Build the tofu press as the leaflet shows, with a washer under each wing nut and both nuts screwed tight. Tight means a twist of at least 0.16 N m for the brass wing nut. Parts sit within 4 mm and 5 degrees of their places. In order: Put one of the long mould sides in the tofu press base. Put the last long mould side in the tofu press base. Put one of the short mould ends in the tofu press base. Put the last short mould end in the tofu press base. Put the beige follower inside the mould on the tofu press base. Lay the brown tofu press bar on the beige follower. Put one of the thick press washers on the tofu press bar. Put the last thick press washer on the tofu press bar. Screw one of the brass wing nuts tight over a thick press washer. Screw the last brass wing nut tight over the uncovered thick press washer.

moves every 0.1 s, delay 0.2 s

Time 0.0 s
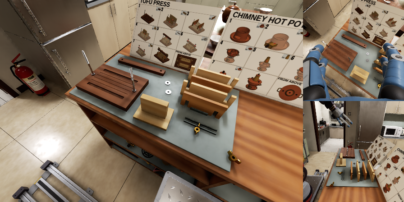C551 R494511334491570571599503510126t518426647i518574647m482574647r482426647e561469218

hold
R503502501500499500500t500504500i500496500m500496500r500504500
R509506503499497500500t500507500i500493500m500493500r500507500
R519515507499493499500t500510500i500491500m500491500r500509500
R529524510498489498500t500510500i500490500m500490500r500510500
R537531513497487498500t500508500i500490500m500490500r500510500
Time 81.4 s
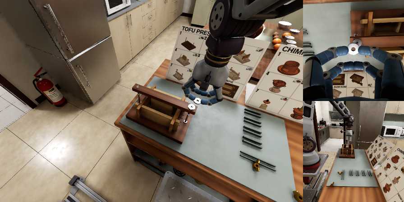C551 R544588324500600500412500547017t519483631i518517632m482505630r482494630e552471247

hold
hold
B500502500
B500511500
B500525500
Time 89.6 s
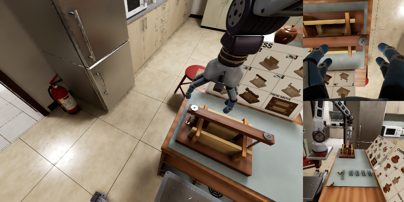C551 R553586320499600500412499547105t518439647i518561647m482561647r482439647e554470242

R546502468t500507500i500490500m500490500r500511500
R546502468t500508500i500489500m500489500r500511500
R546502468t500508500i500488500m500488500r500511500
R546502468t500508500i500488500m500488500r500511500
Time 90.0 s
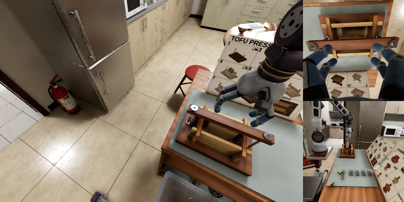C551 R574587306499600501412498547082t518448647i518546646m482547647r482454646e555469230

R547502468t500508500i500488500m500488500r500511500
R547502468t500508500i500489500m500489500r500512500
R547502469t500509500i500489500m500489500r500512500
R546502469t500510500i500489500m500489500r500512500
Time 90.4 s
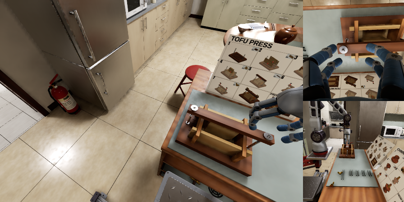C551 R591587294499600501412498547060t518457647i518534646m482534647r482466646e555469228

R547502469t500510500i500488500m500488500r500511500
R547502468t500510500i500495500m500495500r500505500
R547502468t500511500i500495500m500495500r500504500
R547502468t500511500m500497500
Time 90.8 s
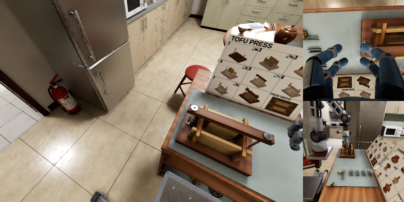C551 R613588280499600501412498547032t518471647i518519647m482519647r482481647e558469229

R547502469t500503499i500495499m500495499r500505499
R547503469t500508496i500485494m500484494r500515494
R548503469t500503500i500500501m500499500r500500501
R547505469t500506499i500494498m500494498r500506498
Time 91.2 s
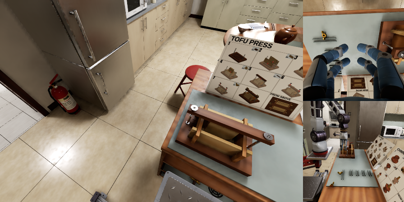C551 R630589269499600501412498547018t518481647i518515646m482516647r482484646e564469232

R544513471t500496502i500507503m500508503r500493503
R540524474t500498501i500504501m500505502r500496501
R528538482t500499501i500506502m500506502r500494502
R516549490
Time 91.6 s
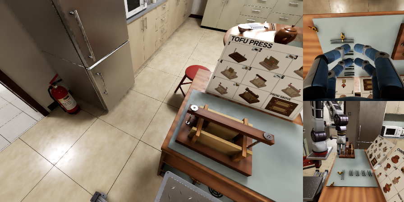C551 R651593255499600501412499547011t518484646i518511646m482512645r482489645e582473234

R506554496
R502551499
R500538500
R500524500
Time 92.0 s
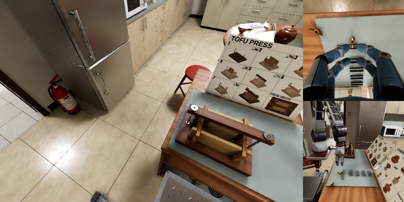C551 R657612251499600500412499547014t518485646i518515647m482515647r482485647e599479237

R500511500
R500505500
R500502500
hold
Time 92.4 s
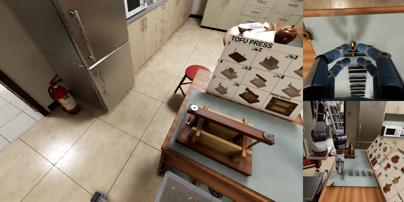C551 R657621251499600500412499547014t518485646i518515647m482515647r482485647e604482238

hold
hold
R500506500500499500500
R501513499
R501517499
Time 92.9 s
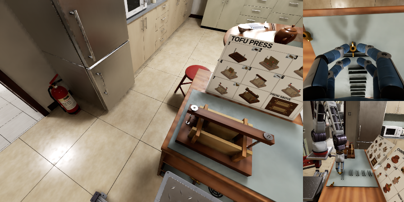C551 R657622251500600500412500547014t518485646i518515647m482515647r482485647e604482238

R500516500t500501500i500498500m500498500r500502500
R500510500t500505500i500495500m500495500r500505500
R500505500i500495500m500495500r500505500
Rt500505500i500495500m500495500r500505500
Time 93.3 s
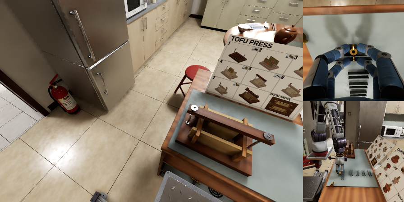C551 R657628251499600500411499546013t518485646i518514647m482514647r482486647e609485239

Rt500504500i500495500m500495500r500505500
Rt500504500i500494500m500495500r500505500
Rt500501500i500498499m500498499r500502499
R500499500t500508496i500487493m500487493r500513493
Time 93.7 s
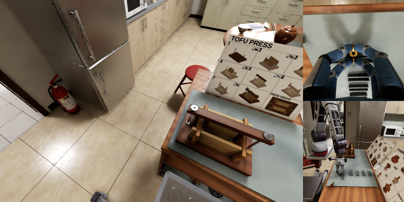C551 R657629251500600500411500546002t518491647i518509647m482509647r482491647e610485239

R500493500t500516491i500476486m500476486r500524486
R498486501t500522488i500469481m500469481r500531481
R489479508500497500500i500470481m500470482
R478476516500495500500t500520488m500471482r500529482
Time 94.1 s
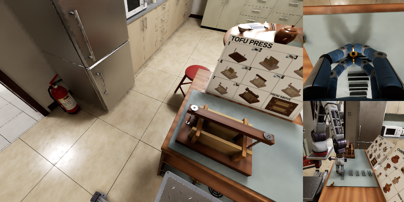C551 R657628251500600500411500546000t518492646i518507646m482507646r482493646e609485239

R469474523500492500500
R464474526500491500500
R461474528500490501500
R461473528500490501500
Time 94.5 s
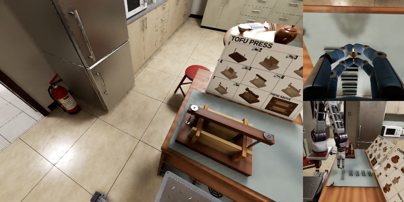C551 R647617258500600500408500538000t518493646i518507646m482507646r482493646e593477240

R461474528500491501500
R461473528500491500500
R461474528501490501500
R462473529501490501500
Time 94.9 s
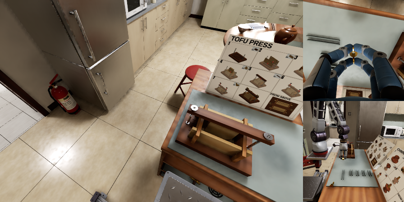C551 R631606269500600499403500526000t518493646i518507646m482507646r482493646e575471238

R462474529500491501500
R461474529500491501500
R462474528501490501500
R462474528501490501500
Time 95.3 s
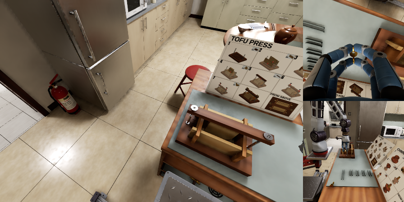C551 R617597279500600499401500514000t518493646i518507646m482507646r482493646e564469235

R464480527501491501500
R469489524500492501500
R481501515
R493510506
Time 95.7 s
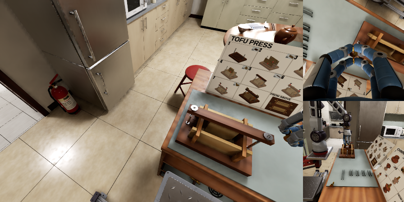C551 R601587290500600500400500500000t518493646i518507646m482507646r482493646e555469228

R500510501
R501505500
R500502500
hold
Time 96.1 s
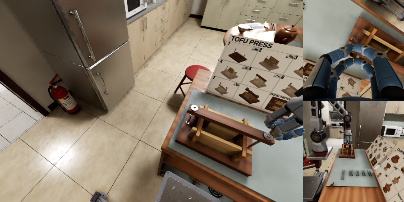C551 R596589294500600500400500496000t518493646i518507646m482507646r482493646e556469230

hold
hold
R501503500
R501505500500499500500
R501507501
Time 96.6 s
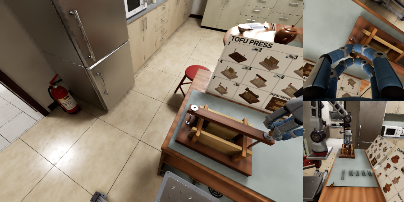C551 R596589294499600500400499496000t518493646i518507646m482507646r482493646e557469231

R501506501
R500506500
R500504499
hold
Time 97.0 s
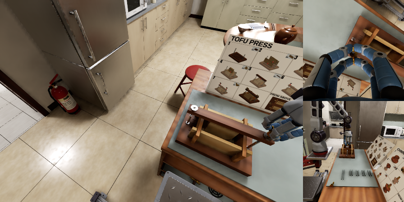C551 R596592294499600500400499496000t518493646i518507646m482507646r482493646e558469232

R500503500500504500500
R500503500499522500500
R500503500499542500500
R500503499500553499500
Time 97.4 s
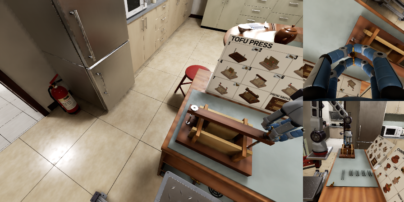C551 R596592294499600500400499497000t518493645i518507646m482507646r482493646e558469233

R500502499500555499500
R500502499501556499500
R499502499501556499500
R499502499501556499500i500472483
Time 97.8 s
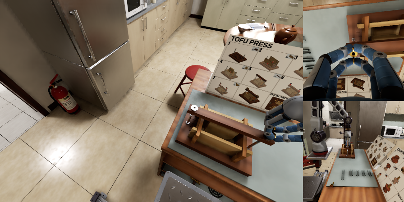C551 R596592294499600499419500559000t518493645i518506645m482507646r482493646e558469234

R499502499500556499500
R499502499500556499500
R499502500500556498500
R499502500500556498500
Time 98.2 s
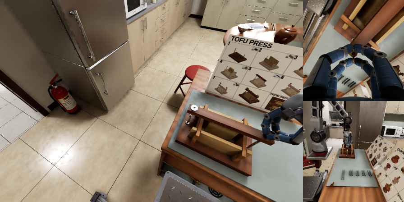C551 R596592294499600499495501600000t518493645i518506645m482507646r482493646e558469234

R499502500500556498500
R499502500500556499500
R499502500499556499500
R499502501499555499500
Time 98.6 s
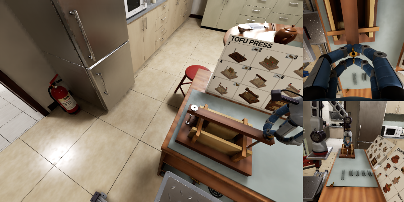C551 R596593294499600500559501580000t518493645i518506645m482507646r482493646e558469233

R499502501498555498500
R500502501498556499500
R500502501498556499500
R500502501499556499500
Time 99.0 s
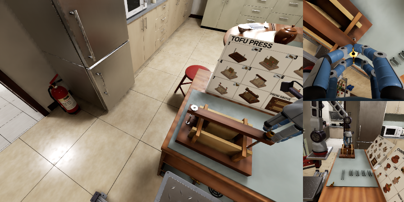C551 R596593294499600501599501515000t518493645i518506645m482507646r482493646e558469233

R500502501499556499500
R500502501498556500500
R500502501498556500500
R501502501499556500500i500472484m500470481
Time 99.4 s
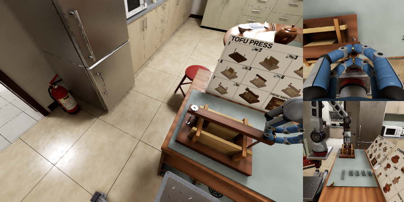C551 R596593294500600501581501441000t518493645i518506645m482507646r482493646e558469232

R501502501499555501500
R501502501499555501500
R501502501499552501500
R501502500499534501500
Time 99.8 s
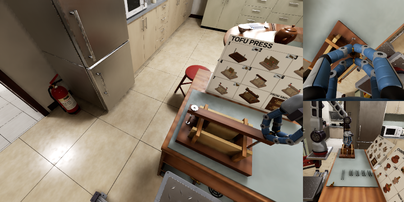C551 R596593294501600500515500401000t518493645i518506645m482507646r482493646e558469232

R501502500500514501500
R501502500500503501500
hold
hold
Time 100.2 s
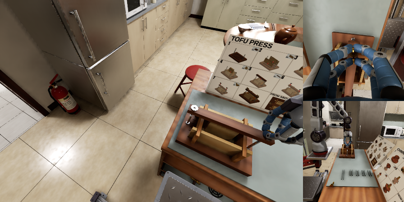C551 R596593294501600499467500406000t518493645i518506645m482507646r482493646e558469233

Rt501515492i500479489m500476486r500523487
R501500500500497502500t500505498i500492497m500491496r500508496
R501489500500490502500t500499500i500500501m500501500r500499500
R501480501500481501500i500500499
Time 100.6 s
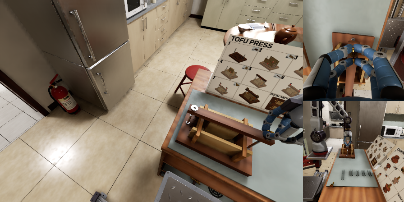C551 R596593294501600499466500406000t518493645i518506645m482507646r482493646e558469233

R500481501501466501500t500499500i500499499m500501500
R500492501500453501500t500498500i500502499m500503500r500499500
R500499500500445501500t500497501i500504501m500504500r500496500
R500500500500443501500t500497501i500504501m500504500
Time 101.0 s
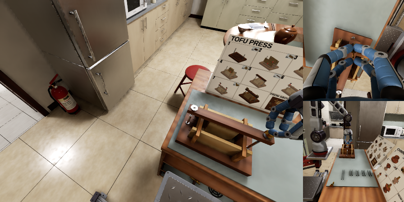C551 R596587294500600499493499400000t518492645i518507645m482508646r482492646e556469230

R500500499500443501500i500503501r500497500
R500501500500444500500t500498501
R500500500501444500500i500502500
R500500500500444501500
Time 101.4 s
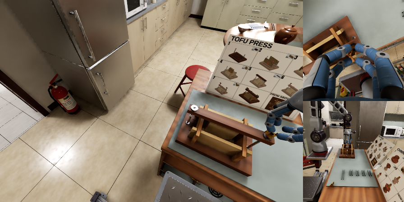C551 R596587294500600499566500425007t518488646i518511646m482512646r482488646e556469230

R500500500500443501500i500501500
R500500500500443501500
R500500500500444500500
R500500500500444500500
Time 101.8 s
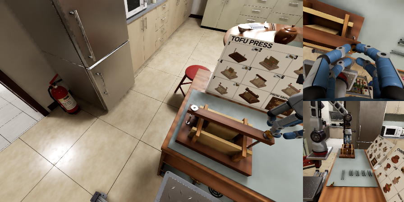C551 R596587294500600499600500495010t518487647i518513646m482513646r482488646e556469230

R500500500500443501500
R500500500500443501500
R500500500500444501500
R500500500500444501500
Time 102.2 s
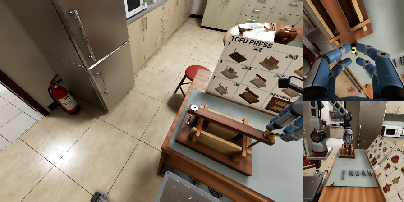C551 R596587294500600499573501569010t518487647i518513646m482513646r482488646e556469229

R500500500500443501500
R500500500501443500500
R500500500501444500500
R500502500500446501500
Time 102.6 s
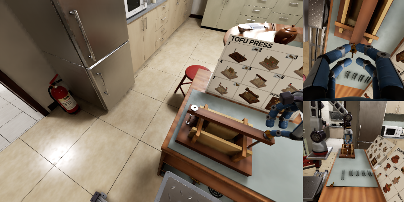C551 R596587294499600499501501600010t518487647i518513646m482513646r482488646e556469230

R500511500499458501500
R500519500500472500500
R500516500500486500500
hold
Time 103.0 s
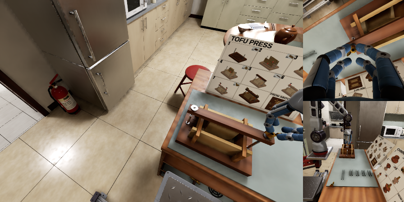C551 R596590294499600499431500572010t518487647i518513646m482513646r482488646e558469232

hold
hold
hold
R500500500500522499500
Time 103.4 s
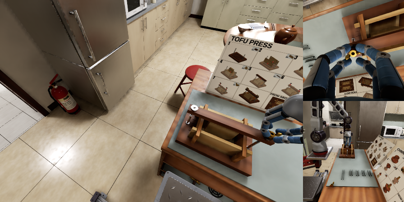C551 R596592294499600499425500566009t518487647i518513646m482513646r482488646e558469233

R500500500500544499500i500501501
R500500500500554500500
R500500500500555500500r500499501
R500500500500555499500
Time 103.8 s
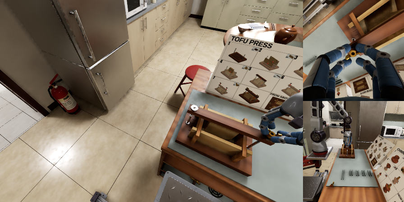C551 R596592294500600499456501590010t518487647i518513647m482513646r482488646e558469233

R500500500500555499500
R500501500500556500500
R500501500500556500500
R500500500500556500500r500499500
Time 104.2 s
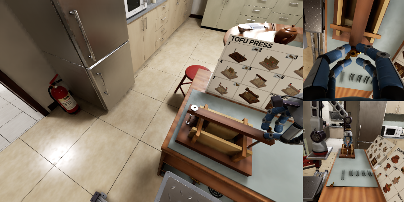C551 R596592294500600499532501595010t518487647i518513647m482513646r482487647e558469233

R499500500500555499500
R500500500500555499500i500499500
R500500500500555499500
R500500500500556500500
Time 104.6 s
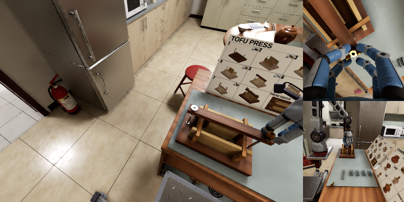C551 R596592294500600499590500544010t518487647i518514647m482513646r482488647e558469233

R499500501500556500500
R500500501500555500500r500498500
R500500500500555499500
R500500500500556499500
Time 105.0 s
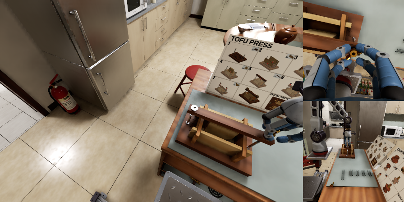C551 R596592294499600500591500458009t518487647i518513647m482513646r482488646e558469233

R500500500500556500500
R500500500500555500500
R500500500499555500500r500499501
R500501500499555499500i500501499
